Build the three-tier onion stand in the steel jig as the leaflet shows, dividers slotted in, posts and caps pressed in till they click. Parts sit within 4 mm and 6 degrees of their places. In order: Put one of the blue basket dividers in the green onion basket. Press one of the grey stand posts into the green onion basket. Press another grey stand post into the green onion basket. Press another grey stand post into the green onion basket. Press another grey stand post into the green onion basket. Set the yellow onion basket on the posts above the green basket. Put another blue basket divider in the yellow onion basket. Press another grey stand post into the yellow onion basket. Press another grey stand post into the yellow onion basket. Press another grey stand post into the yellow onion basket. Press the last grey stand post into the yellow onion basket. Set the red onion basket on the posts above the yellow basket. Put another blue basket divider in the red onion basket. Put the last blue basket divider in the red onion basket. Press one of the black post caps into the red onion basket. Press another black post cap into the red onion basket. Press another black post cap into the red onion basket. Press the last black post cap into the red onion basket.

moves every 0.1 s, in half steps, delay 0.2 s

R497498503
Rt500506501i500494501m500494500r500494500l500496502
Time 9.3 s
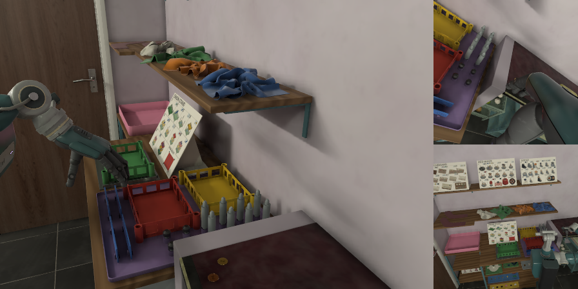C523 R434594418499600500598501522096t515488623i521606624m504606625r487607622l472604602e354563354

R500496503t500511501i500489501m500488500r500488500l500491504
R500496503t500511501i500488501m500488500r500488500
Rt500512500i500488500m500488500r500488500
R497496503t500512500i500489500m500488500r500488500l501495503
Rt500512500i500489500m500488500r500488500l501491503
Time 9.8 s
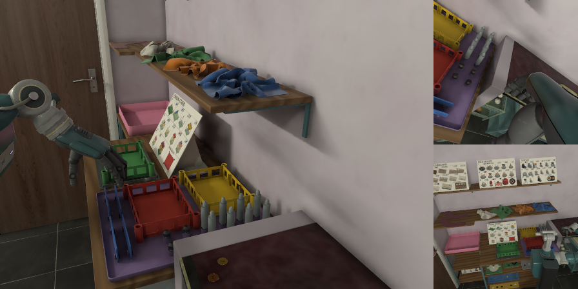C523 R434594418499600500598501522083t515498624i521595626m504596625r488596622l472597606e354563354

Rt500513500i500489500m500488500r500488500l501486503
Rt500511500i500489500m500488500r500488500l500484501
Rt500510500i500488500m500488500r500488500l500488500
R497498505t500509500i500494500m500495500r500495500l500491500
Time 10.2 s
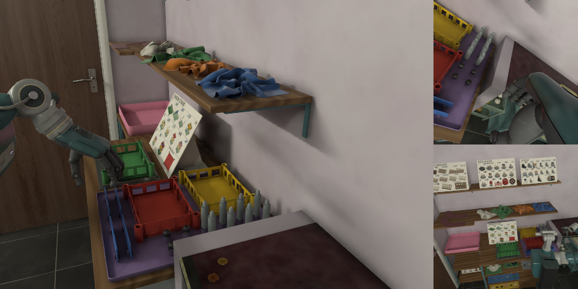C523 R434594418499600500598501522054t515512624i521581626m504582625r488582622l473587609e354563354

Rt500502500i500495500m500496500r500496500
Rt500503500m500498500l500497500
Rt500502499i500497499
Rt501510498i500494499m500496499
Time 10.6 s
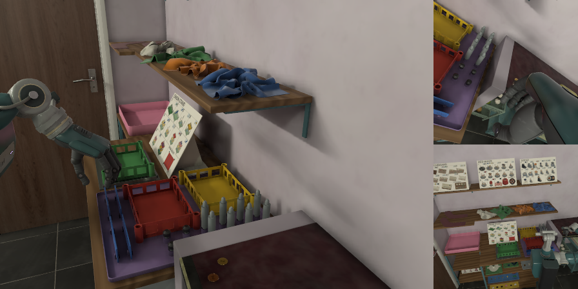C523 R434594418499600500598501522034t515523624i521571626m504572625r488572622l473573609e354562355

R497496503t500502500i500499500m500499500
R497488503t500499501i500502501e500498497
R500476503e502484499
R500462503i500502500m500501500e502470499
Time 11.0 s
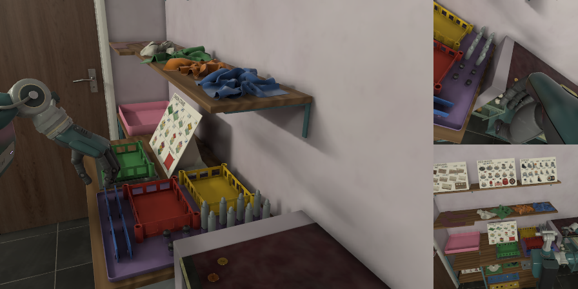C523 R434594418499600500598501522023t516528623i521566625m504568625r488570622l473572609e354562355

R498450504e500458500
R497442503e497452500
R497448503e499458498
R498452501e500462497
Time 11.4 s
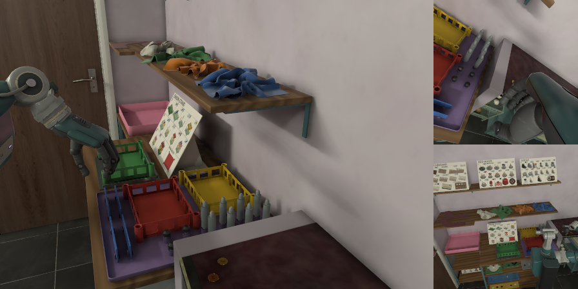C523 R434586418499600500598501522029t515525625i521569625m504569625r488570622l473572609e354555355

R498454501e500462497
R500452503e500460497
R498452504e502462499
R497456503e500466497
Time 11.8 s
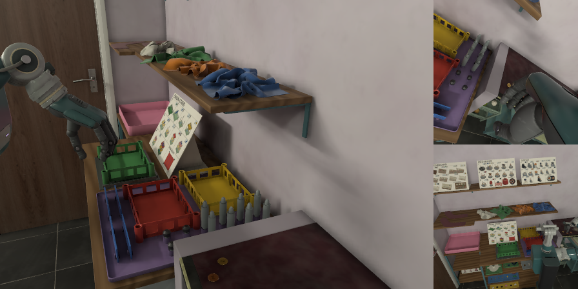C523 R434577418499600500598501522030t515525625i521569625m504569625r488570622l473572609e353545355

R497456503e500466497
R497456503e500464497
R498462504e502468496
R498476504e503482495
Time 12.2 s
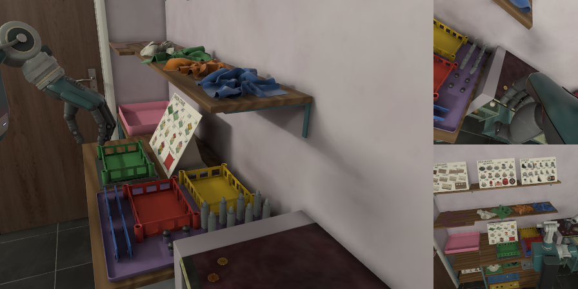C523 R434567418499600500598501522030t515525625i521569625m504569625r488570622l473572609e354536355

hold
R498498501
hold
hold
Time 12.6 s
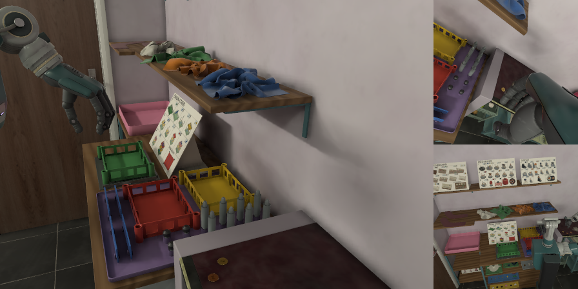C523 R434562418499600500598501522030t515525625i521569625m504569625r488570622l473572609e354531354

hold
hold
R500506500500502500500
R502522493500506503500
R505544488497510505500e510532494
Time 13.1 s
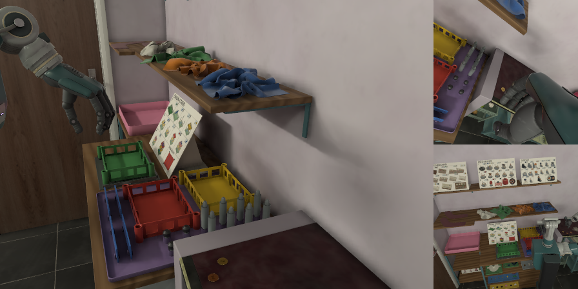C523 R434562418499600500598501522030t515525625i521569625m504569625r488570622l473572609e354531354

R508566482497514508500e515544492
R510586481495520510500e520556493
R508602485495522510500e520564493
R503618492494522511500e526574496
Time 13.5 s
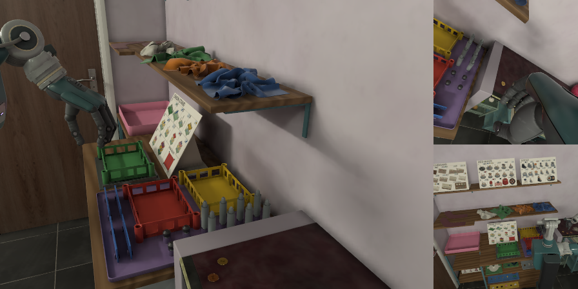C523 R435570415495600499599505515030t515525625i521569625m504569625r488570622l473572609e356536354

R498626501492522509500
R493632514491520508500e534584505
R488632529491518505500e536582514
R483628544490516501500e538582520
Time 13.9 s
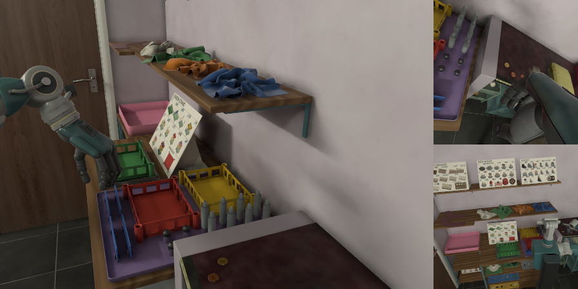C523 R436594412488599497599512500030t515525625i521569625m504569625r488570622l473572609e361551353

R476620558492512497500e536586527
R470608569493508492500e535582531
R466592580496504490500e534580536
R466574586499502487500e536572541
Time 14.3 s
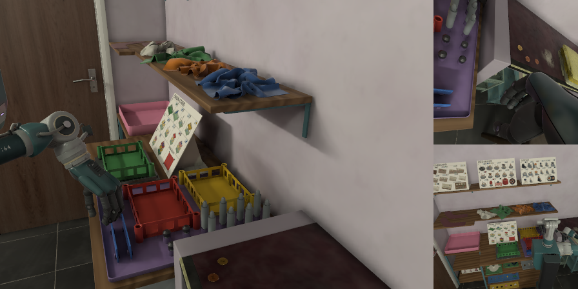C523 R433620420485599492598514488030t515525625i521569625m504569625r488570622l473572609e369570357

R466558588502500485500e534562542
R465544584504498483500e530552540
R465532578507498483500e523548538
R468522570508498485500e519540534
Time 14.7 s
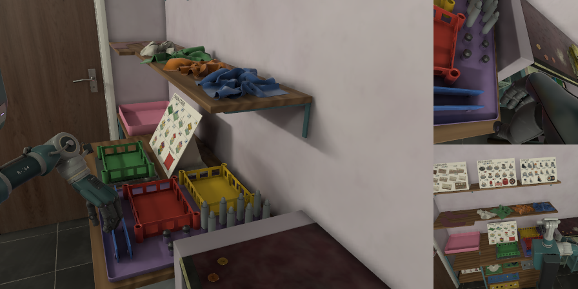C523 R426637437494599492599505486030t515525625i521569625m504569625r488570622l473572609e377585366

R472512559508498488500e517530528
R479506545506498492500e516518521
R485504529505498493500
hold
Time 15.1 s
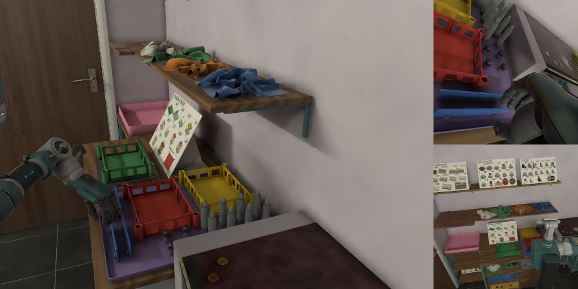C523 R420642451504600497599495487030t515525625i521569625m504569625r488570622l473572609e382594373

R495500504
hold
hold
B500500501
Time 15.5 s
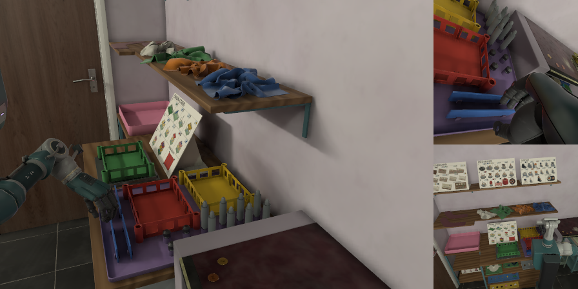C523 R419642455507600499599493488030t515525625i521569625m504569625r488570622l473572609e383596375

B500499508
B500499522
B499498538
B499497551
B498495562
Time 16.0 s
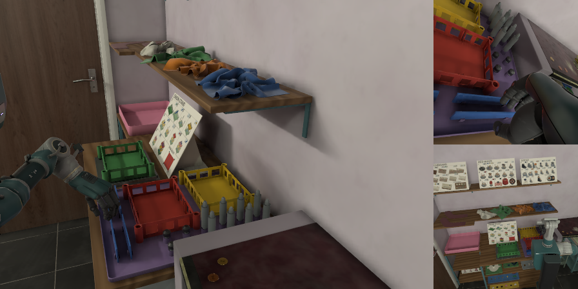C523 R419642458507600500599493492030t515525625i521569625m504569625r488570622l473572609e385596377

B499495570
B498495576
B499495578
B498494577
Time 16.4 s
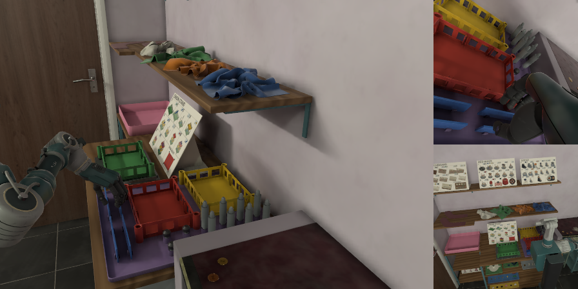C523 R420642475507600501599493510030t515525625i521569625m504569625r488570622l473572609e400596388

B499495573
B499495566
B499496556
B499497543
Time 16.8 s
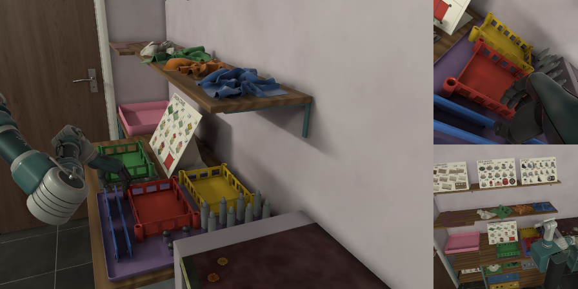C523 R417642496507600502595493531030t515525625i521569625m504569625r488570622l473572609e416596406

B499499529
B500499514
hold
hold
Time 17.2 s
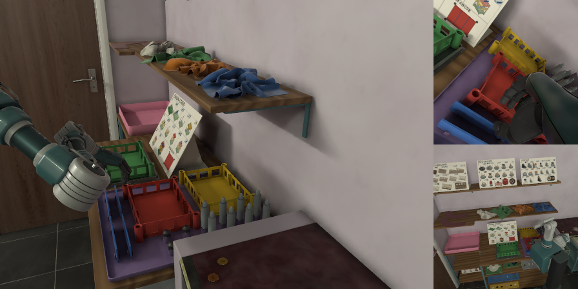C523 R413642506506600503591493541030t515525625i521569625m504569625r488570622l473572609e424596419

hold
hold
hold
R496508501495500497500t500505500i500495500m500496500r500495500l500496500
R494518500490500495500t500506500m500495500l500495500
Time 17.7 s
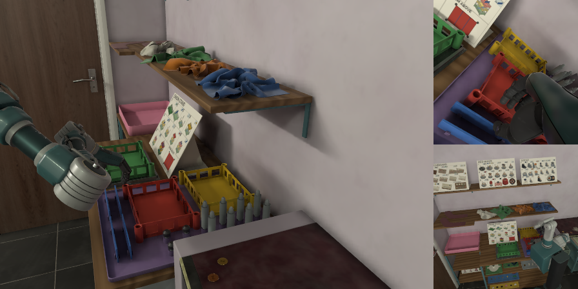C523 R414642506506600503591493541030t515525625i521569625m504569625r488570622l473572609e424596419

R493528498483500493500t500506500i500495500m500495500r500495500l500495500
R492536497481502493500t500505500i500495500m500495500r500495500l500495500
R492548499482502492500t500505500i500495500m500495500r500495500l500495500
R494558500486500493500t500505500i500495500m500495500r500494500l500495500
